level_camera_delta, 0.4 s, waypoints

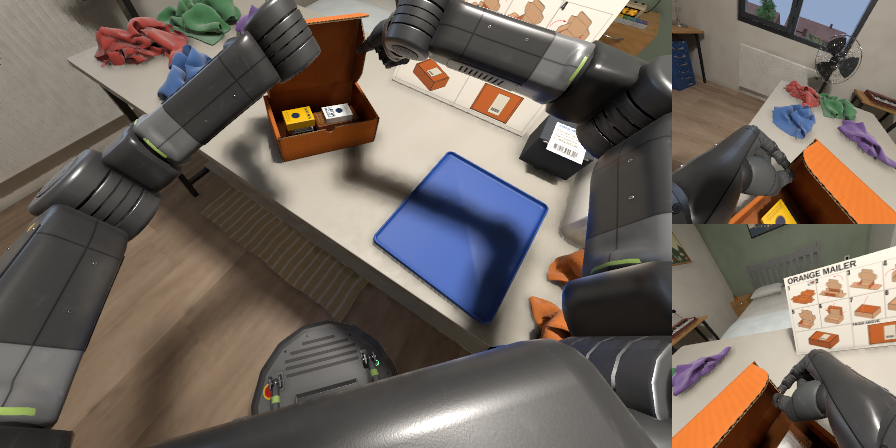R 73 282 581, -58 63 51, 72 10 69, 0, tips 18 41 124, 16 56 125, 7 45 63, -10 43 56, -22 41 51. L -133 282 508, 15 64 76, 99 -10 -11, 0, tips 17 -42 124, 17 -56 125, 6 -45 63, -10 -43 56, -22 -42 51. Base. Camera 1245, 3 88 47, 100 -4 0

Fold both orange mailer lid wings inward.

R509540465520495507500t498519492i504479491m500499501r500500500l501499501 L515539467520504507500t502479490i503522491m500500500r500500500l500500500 B500500500
